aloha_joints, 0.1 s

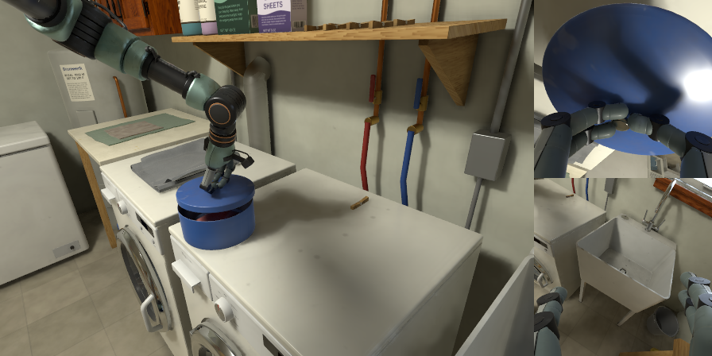R joints 27 27 76 77 -78 2, 640 -264 313, 44 72 -54, 89 -29 35, 126, tips 0 -75 146, 12 74 147, -12 74 147. L joints -31 69 95 53 -79 80, 243 601 127, -28 25 -93, -35 -92 -15, 5, tips 0 13 129, 12 -3 130, -12 -15 131. Torso joints 926. Camera 466 -114 492, -11 90 -43, 99 10 -6
[-0.546, 1.201, 1.652, 0.921, -1.371, 1.405, 0.04, 0.000, 0.013, 0.129, 0.012, -0.003, 0.130, -0.012, -0.015, 0.131, 0.469, 0.480, 1.335, 1.339, -1.357, 0.031, 1.00, 0.000, -0.075, 0.146, 0.012, 0.074, 0.147, -0.012, 0.074, 0.147, 0.926]

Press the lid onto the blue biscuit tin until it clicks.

[-0.481, 1.096, 1.606, 0.832, -1.413, 1.352, 0.00, 0.000, 0.006, 0.126, 0.012, -0.003, 0.131, -0.012, -0.002, 0.123, 0.470, 0.480, 1.333, 1.339, -1.357, 0.030, 1.00, 0.000, -0.075, 0.146, 0.012, 0.074, 0.147, -0.012, 0.074, 0.147, 0.927]
